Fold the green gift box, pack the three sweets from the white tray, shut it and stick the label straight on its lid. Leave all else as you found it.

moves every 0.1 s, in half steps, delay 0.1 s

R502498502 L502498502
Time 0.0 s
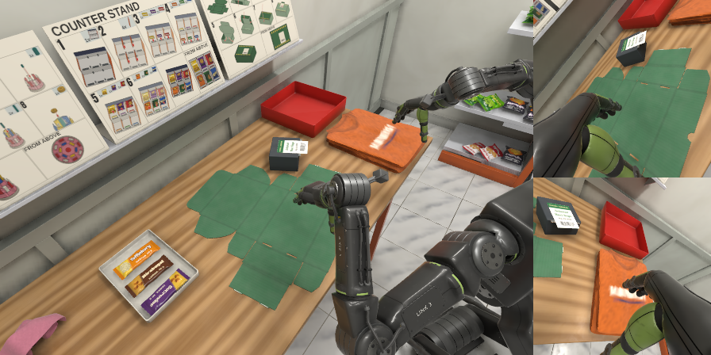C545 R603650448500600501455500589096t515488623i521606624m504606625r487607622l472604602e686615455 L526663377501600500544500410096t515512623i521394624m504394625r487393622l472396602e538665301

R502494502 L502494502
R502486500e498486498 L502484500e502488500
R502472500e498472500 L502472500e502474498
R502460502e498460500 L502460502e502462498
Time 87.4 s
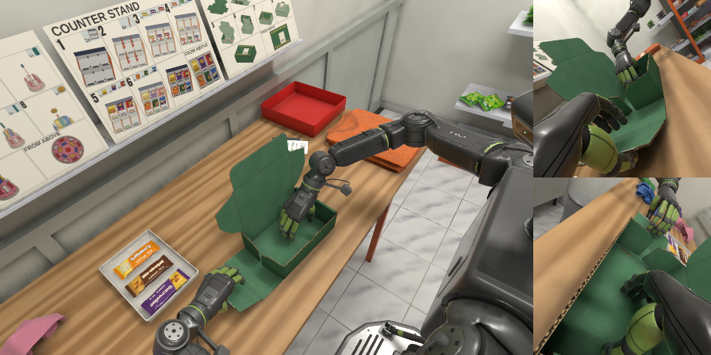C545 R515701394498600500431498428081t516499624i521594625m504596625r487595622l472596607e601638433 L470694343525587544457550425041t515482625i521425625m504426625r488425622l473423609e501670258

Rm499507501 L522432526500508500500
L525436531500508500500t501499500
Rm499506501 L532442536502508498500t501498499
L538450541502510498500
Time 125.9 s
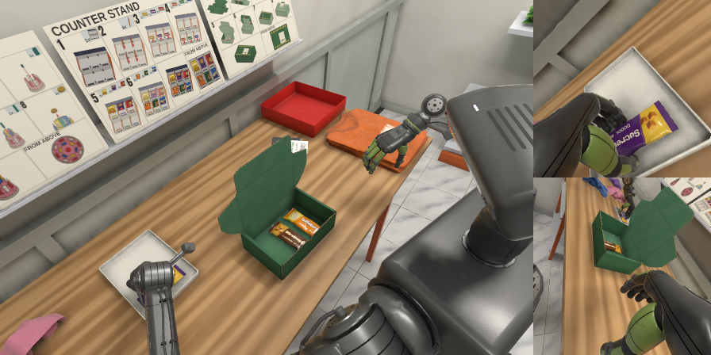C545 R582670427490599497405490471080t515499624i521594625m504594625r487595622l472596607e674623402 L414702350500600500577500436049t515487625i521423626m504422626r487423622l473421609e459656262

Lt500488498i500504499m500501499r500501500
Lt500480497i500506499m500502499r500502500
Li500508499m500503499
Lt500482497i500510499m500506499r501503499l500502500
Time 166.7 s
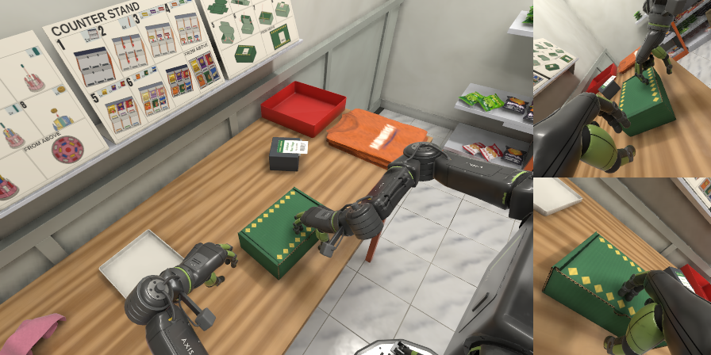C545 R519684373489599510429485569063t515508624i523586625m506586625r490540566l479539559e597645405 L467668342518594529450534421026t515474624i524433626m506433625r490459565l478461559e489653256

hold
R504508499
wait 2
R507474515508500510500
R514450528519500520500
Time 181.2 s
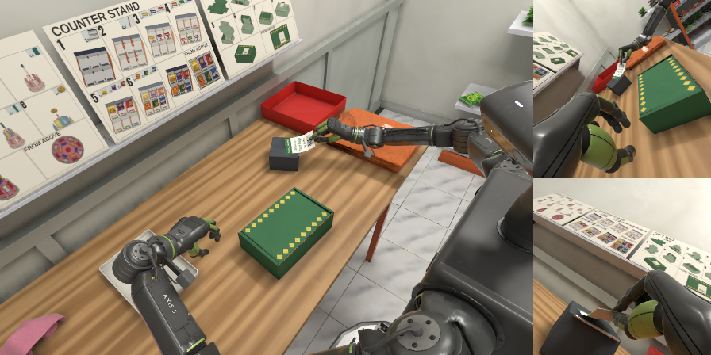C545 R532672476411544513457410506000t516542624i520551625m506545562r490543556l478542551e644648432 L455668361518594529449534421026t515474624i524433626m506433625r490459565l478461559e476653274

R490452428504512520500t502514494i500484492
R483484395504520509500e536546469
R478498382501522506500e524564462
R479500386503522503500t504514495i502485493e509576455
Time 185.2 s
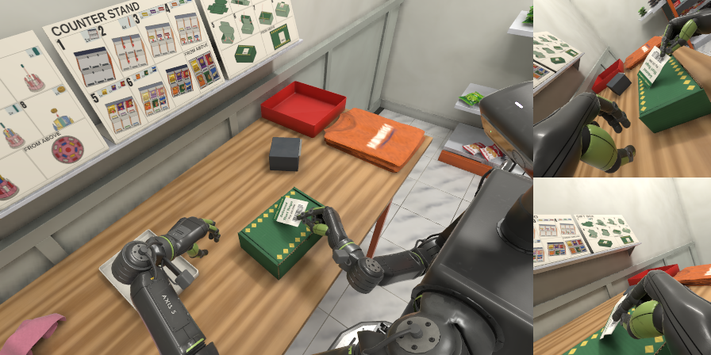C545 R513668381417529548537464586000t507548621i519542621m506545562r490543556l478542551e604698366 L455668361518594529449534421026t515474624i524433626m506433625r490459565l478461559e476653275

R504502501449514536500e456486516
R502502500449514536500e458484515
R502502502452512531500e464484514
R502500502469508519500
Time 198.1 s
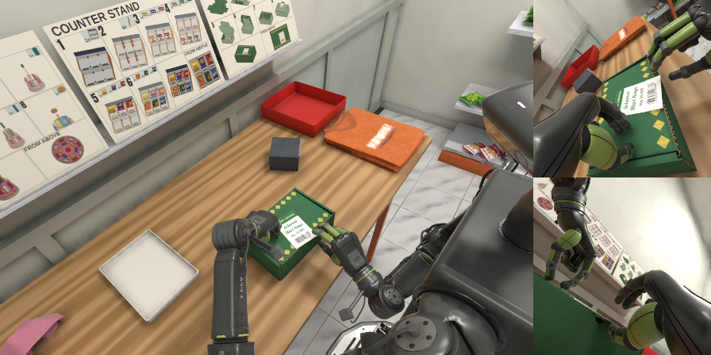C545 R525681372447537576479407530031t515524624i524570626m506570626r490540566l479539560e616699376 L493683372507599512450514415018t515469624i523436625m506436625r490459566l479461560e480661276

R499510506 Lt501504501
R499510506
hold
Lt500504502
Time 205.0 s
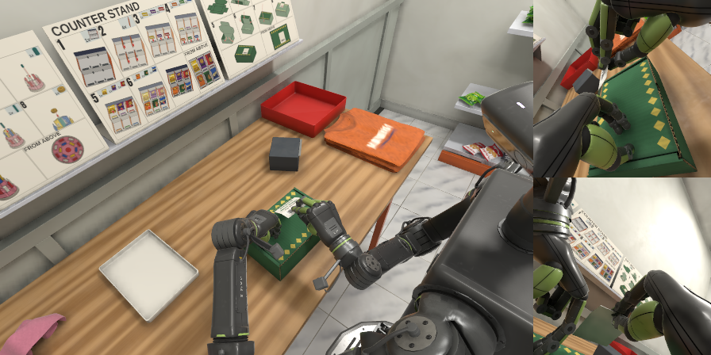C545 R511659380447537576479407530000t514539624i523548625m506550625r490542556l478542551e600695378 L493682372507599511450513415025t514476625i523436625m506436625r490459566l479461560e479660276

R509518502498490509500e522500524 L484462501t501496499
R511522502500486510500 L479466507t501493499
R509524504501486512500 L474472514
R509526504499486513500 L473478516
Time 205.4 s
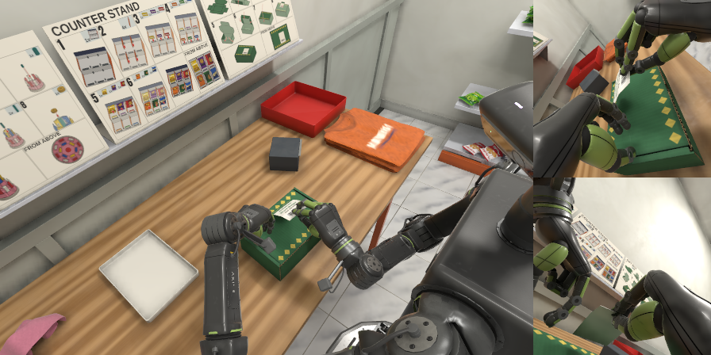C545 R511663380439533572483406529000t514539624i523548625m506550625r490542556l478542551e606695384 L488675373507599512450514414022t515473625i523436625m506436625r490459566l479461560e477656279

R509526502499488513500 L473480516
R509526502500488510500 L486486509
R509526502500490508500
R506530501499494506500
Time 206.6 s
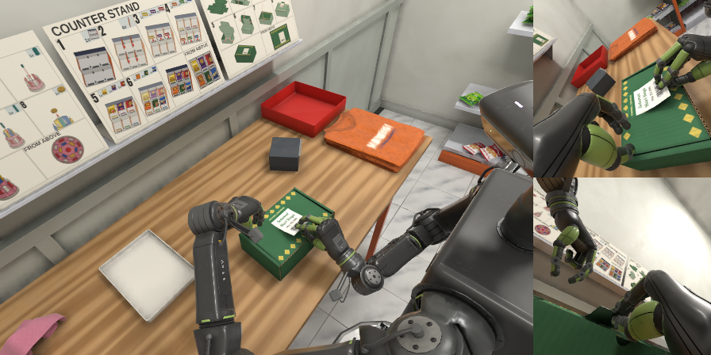C545 R513679380428527564489405528000t514539624i523548625m506550625r490542556l478542551e614696388 L483672376507599512450514414020t515471625i523436625m506436625r490459566l479461560e477655282

hold
hold
R504496499
hold
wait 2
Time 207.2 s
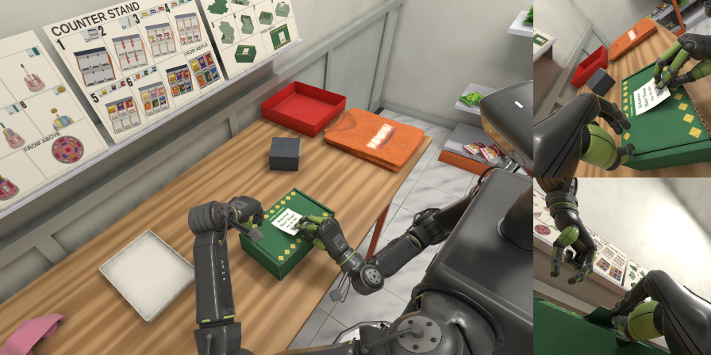C545 R513678380428527564489405528000t514539624i523548625m506550625r490542556l478542551e614696388 L483672376507599512450514414020t515471625i523436625m506436625r490459566l479461560e477655282

R502502500t503516494i500498499m500494497r500501500 L529502541
R502504500t502514495m500495498 L557506580
R504506501t502513496i500499500 L565510592
R504504501t502512496 L562514585500498500500
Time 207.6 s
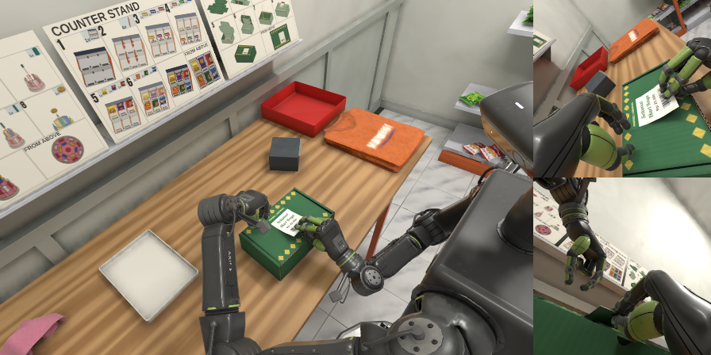C545 R513679380428527564489405528000t515539624i523548625m506551625r490543556l478542551e614696387 L490673387507599512450514414020t515471625i523436625m506436625r490459566l479461560e478656294

R504502499i500499500 L551524564
Rt502511496 L538532541500500500500
Rm499495497 L523534520
L510532506
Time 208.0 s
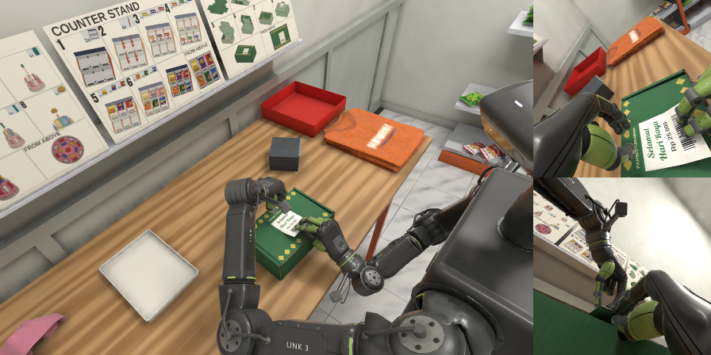C545 R513680380428527564489405528000t515539624i524549625m506551626r490543556l478542551e614696387 L500679399507599511451513414020t515471625i523436625m506436625r490459566l479461560e482659303

Rt501510496 L504530501
Rt502510497m500495498 L502528500
L502530500
hold
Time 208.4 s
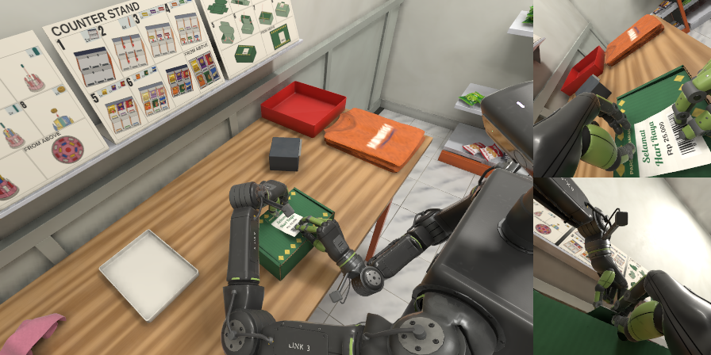C545 R513680380428527564489405528000t515539624i524549625m506551626r490543556l478542551e614696387 L500682399507599512451514414019t516470624i523436625m506436625r490459566l479461560e483660302

hold
R500494500
R500488500t501507497i499499499m499496498 Lt498503501
Rt500503499i500499500m500499499
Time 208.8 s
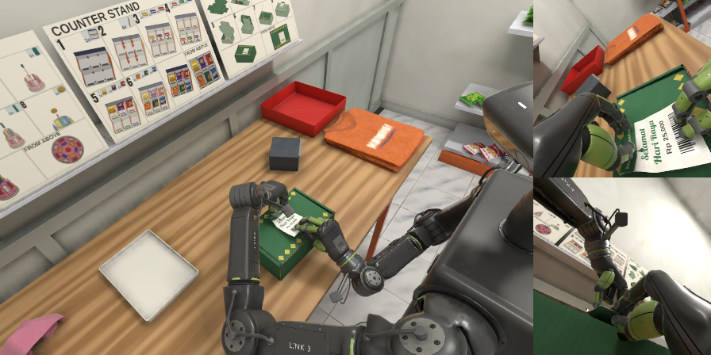C545 R513679380428527564489405528000t515539624i524549625m506551626r490543556l478542551e614696387 L500682399507599512451514414018t516469624i523436625m506436625r490459566l479461560e483660303

Rt500499500i500501500m500501500 Lt498503502
Rt500497500i501505501m500504500 Lt497504502
Rt500496500i501508502m500506501
Rt501490499i501517501m500512500r500498504l500498503
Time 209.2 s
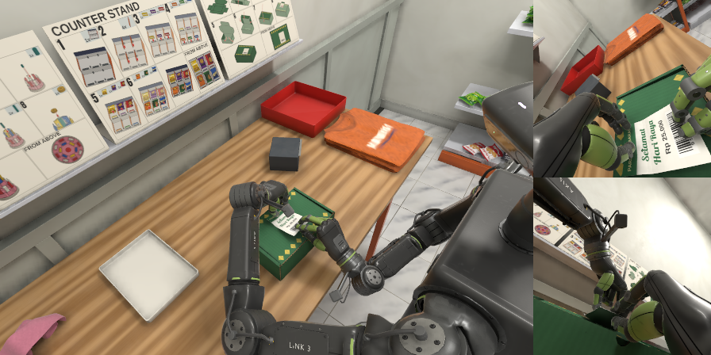C545 R513679380428527564489405528000t514536625i523548625m506552626r490543556l478542551e614696387 L501682399507599512451514414018t516469624i523436625m506436625r490459566l479461560e483660303

Rt501490499i501515500m500509499r500499504l500499503 Lt497505501
Rt501492499i499507498r500498507l501498505
R502502500500498498500t501493500i500503499m500501500l501499503
Ri500501500r500499505l500500502
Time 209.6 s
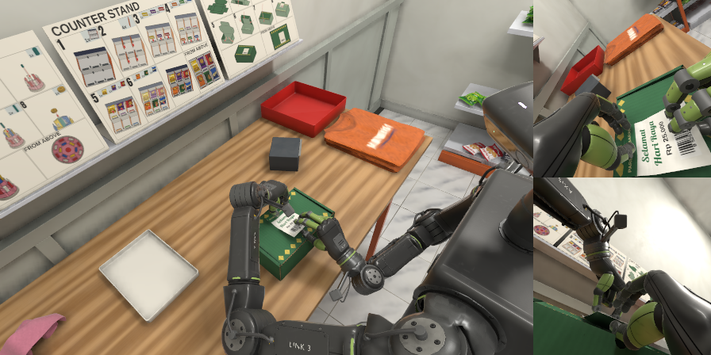C545 R513678380428526564490404528019t515529623i524562625m506563625r490541562l478540555e614695388 L501682400507599512451514414019t516470624i523436625m506436625r490459566l479461560e483660303

Rt501493500r500500502l500500502 Lt497505501
Rt500492501r500500502
Rl500500502
hold
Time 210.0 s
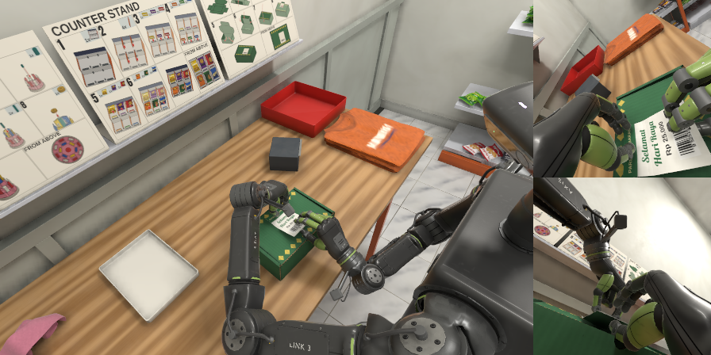C545 R513678380428527564489404528019t516530623i524563625m506563625r490540565l478540557e614695388 L501682400507599512451514414019t515470624i523436625m506436625r490459566l479461560e483660303

Rt500491501l500500501 Lt497505502
R500506500
R500502500t500491502 L500534500
R500500500 L500540500t497506501
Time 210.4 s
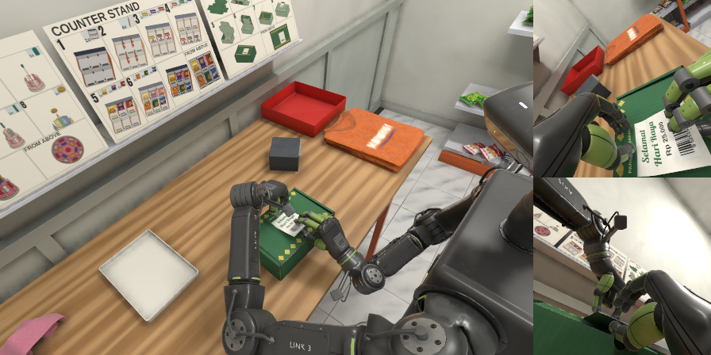C545 R513677380428527564489404528021t515527624i524563625m506563625r490540566l478540559e614695388 L501682400507599512451514414019t515470625i523436625m506436625r490459566l479461560e483660303

R505500495l501499501 L500542500
R510500492
R513502487
R518502482t500498500 Lt496507502
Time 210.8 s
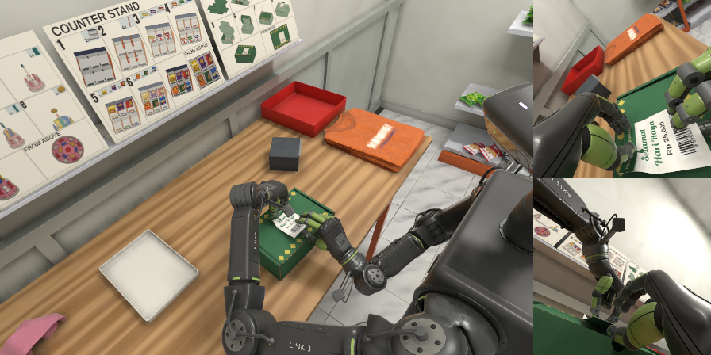C545 R514677379428527564489404527026t515522625i524563625m506563625r490540566l479539560e614696387 L501682400507599512451514414019t516469624i523436625m506436625r490459566l479461560e483660303

R522500479t500499499 Lt495507502
R525500474t500500499 Lt494507502
R496498511500500500500t499502499 L500500502t494509502i500499500
R481500525t499507500 L498500502500500500500t495509501
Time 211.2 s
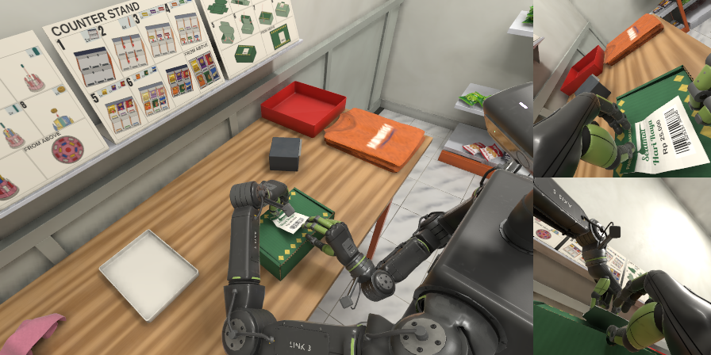C545 R518677375428527564489405528026t515522625i524563625m506563625r490540566l479539560e617697385 L501682399506599511451513414018t515469624i523436625m506436625r490459566l479461560e483660303

Rt500507500
Rt500506500 Lt501499499
Lt501497499
Lt501497499
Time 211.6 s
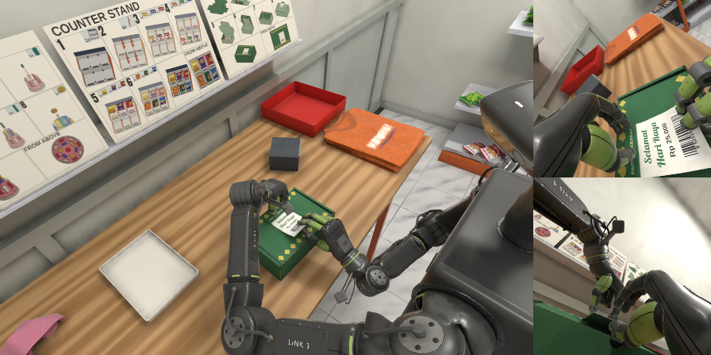C545 R515677378428527564489404527018t515530625i524563625m506563625r490540566l479539560e616696387 L500682400506599512451513414025t513475625i523435625m506436625r490459566l479461560e483659303

Lt501496500
Lt502496500
L503506497
L505512495502500500500t502496499
R510498492 L505512495
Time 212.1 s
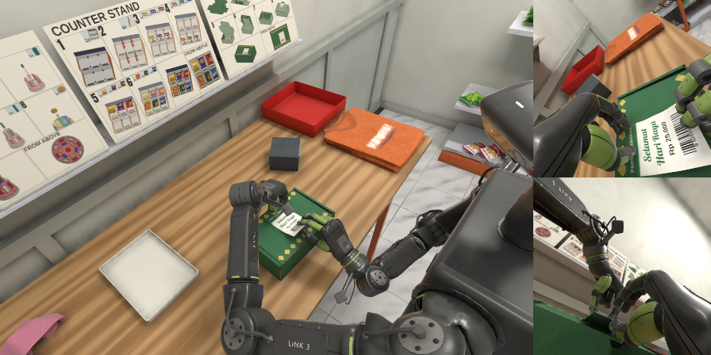C545 R515677378428527564489404527018t515530625i524563625m506563625r490540566l479539560e615696387 L500682400506599512451513414022t514473625i523435625m506436625r490459566l479461560e483659303

R520500481 L505512497t502497500
R525500476498502500500 Lt503498500
R523500476
R515500484 Lt504499500
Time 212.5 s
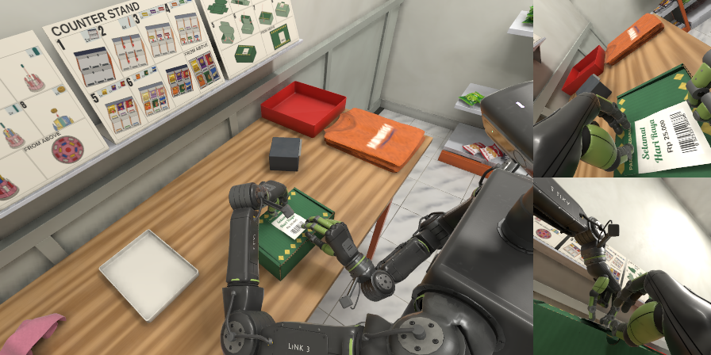C545 R519677375428527564489405528018t515530625i524563625m506563625r490540566l479539560e617697384 L500682399506599513451514414020t513470624i523435625m506436625r490459566l479461560e483660302

R507498494 Lt504500501
Re495498507
hold
Lt505501501
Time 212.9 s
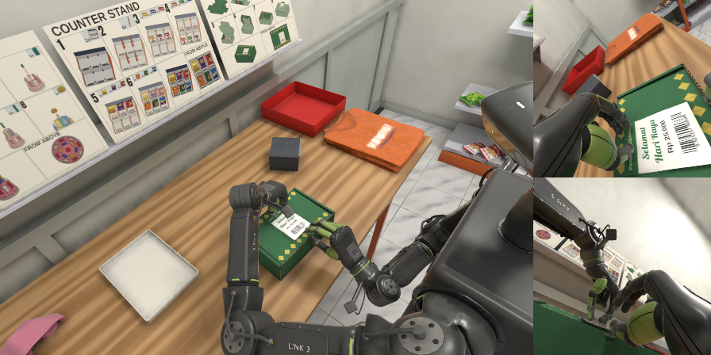C545 R520677373429527564489405528018t515530625i524563625m506563625r490540566l479539560e617697384 L500682399506599513451514414019t514470624i523435625m506436625r490459566l479461560e482660302

R505498503
R530488526503490493500 L501512504
R562474556505480487500 L494512510
R576468577507476484500 L503512503t503502500
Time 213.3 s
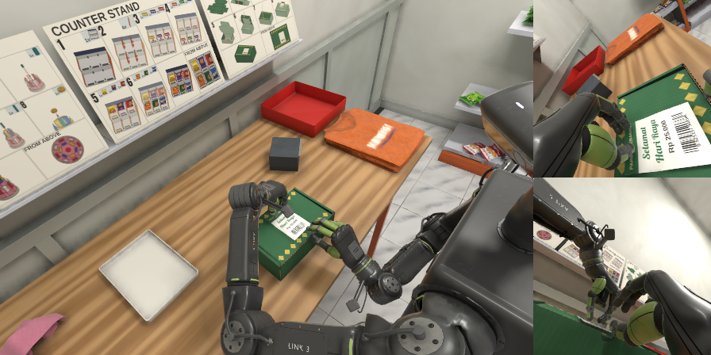C545 R525676376426529561484405526018t515530625i524563625m506563625r490540566l479539560e627694393 L499682400506599513451514414019t517470625i523435625m506436625r490459566l479461560e483659303

R573468582505474485500e607416616 L516512490
R562470587503476487500e602394609 L522512481
R551472593500478492500e600376591 L526510478t502502501
R546474598499480494500e596364571 L525510476
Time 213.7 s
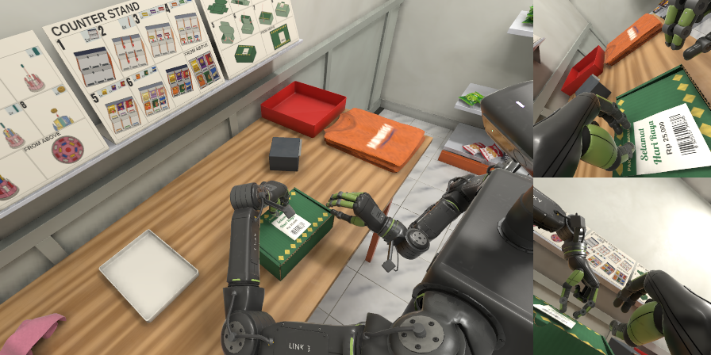C545 R538670392420535549471406519018t515531625i524563625m506563625r490540566l479539560e645679411 L501682399506599513451514414018t516469624i523435625m506436625r490459566l479461560e482660301

R545474601499480496500 L525508474t502505502
R545474603499480496500 L525508474t503507502
R542476599497480495500 L525510474
R529482565497486497500 L525510474t504508502
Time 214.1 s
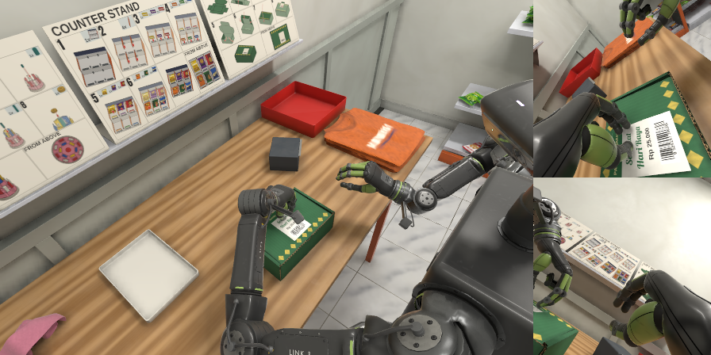C545 R549665416414539533463408514018t515531625i524563625m506563625r490540566l479539560e669641422 L507682394506599513451515414017t514467624i523435625m506436625r490459566l479461560e482662296

R511492522 L525510474t504509502
L523510472t503509502
L521510473t504509501
L523510472t504510501
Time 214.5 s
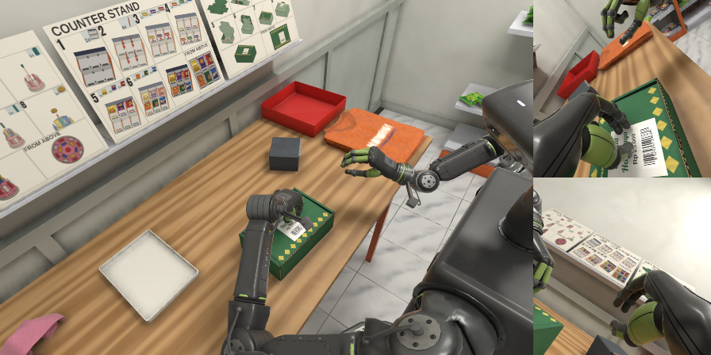C545 R551663422413540529462409513018t515531625i524563625m506563625r490540566l479539560e671638422 L512683389506599513451515414018t515468624i523435625m506436625r490459566l479461560e482663292

L525510474
L525508474t504509502
L523508474
L514508480
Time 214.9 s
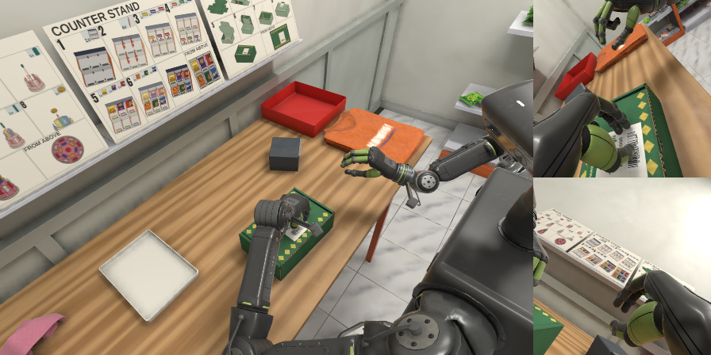C545 R551664422413540529462409513018t515531625i524563625m506563625r490540566l479539560e671638422 L516683385506599513451515414022t515472624i523435625m506436625r490459566l479461560e482665289

R500498498
L503510493
hold
Lt503506501
hold
R499498496
R497498495 Lt503505502
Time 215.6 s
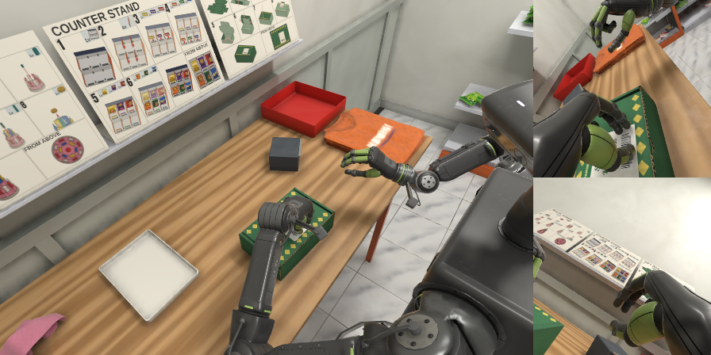C545 R551664422413540529462409513018t515531625i524563625m506563625r490540566l479539560e671638422 L517683384506599513451514414022t515472624i523435625m506436625r490459566l479461560e483665289

hold
R497498497
hold
Lt504505501
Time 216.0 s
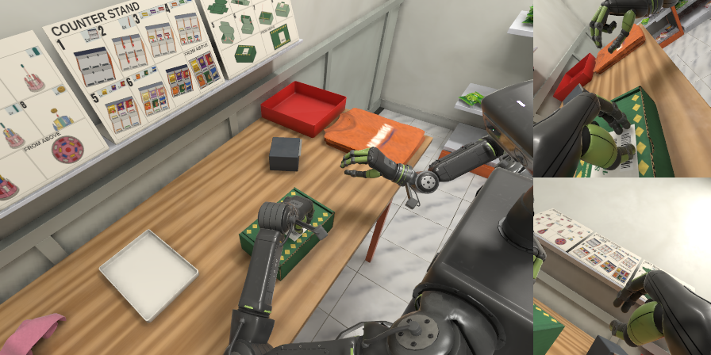C545 R551664421413540529462409513018t515531625i524563625m506563625r490540566l479539560e670639422 L517682384506599513451514414021t515471625i523435625m506436625r490459566l479461560e482665289

L498498490t504513500i500493500m500492500
L485462481t504523499i500486500m500485500
L466430467t502523498i500487500
L445438447502498500500t498506499
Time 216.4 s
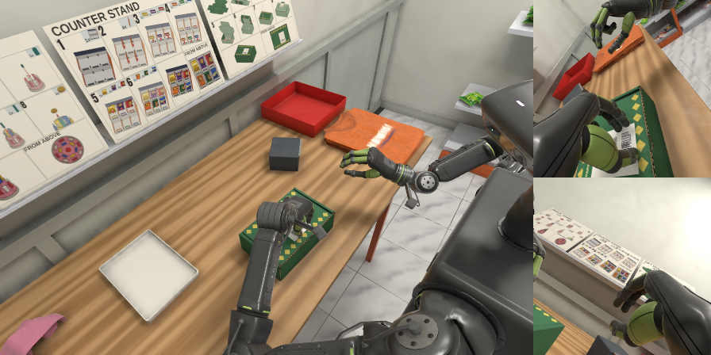C545 R551664421413540529462409514018t515531625i524563625m506563625r490540566l479539560e670639422 L515677381507599512451514414048t519488625i524425625m506425625r490459566l479461560e480661287

L433462429502496500500t496496500
L427476420502494500500t497493500
L425478418t498495500
L425480420502496500500
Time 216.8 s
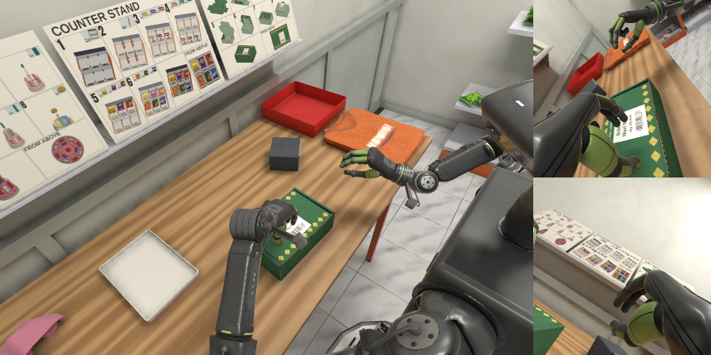C545 R551664421413540529462409513018t515531625i524563625m506563625r490540566l479539560e670639422 L500669366507599514454516413052t516488624i524421625m506421625r490459566l479461560e478655268

L423480421502494500500
L423482421500494498500
L423482421500496498500
L425480420500496500500
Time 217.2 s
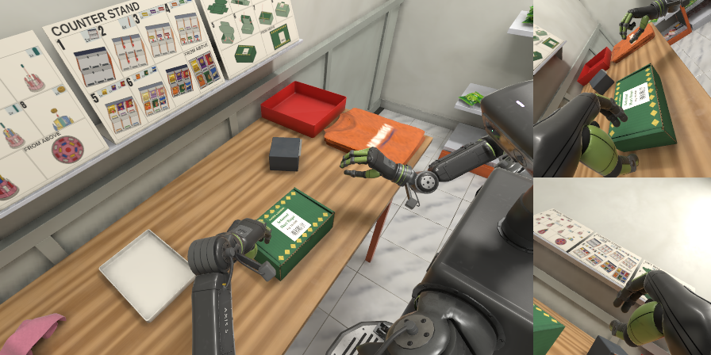C545 R551664421413540529462409513018t515531625i524563625m506563625r490540566l479539560e670639422 L482666349507599516458517411050t515486624i524421625m506421625r490459566l479461560e480648251

L433482431500496502500
L465490461500498500500
hold
hold
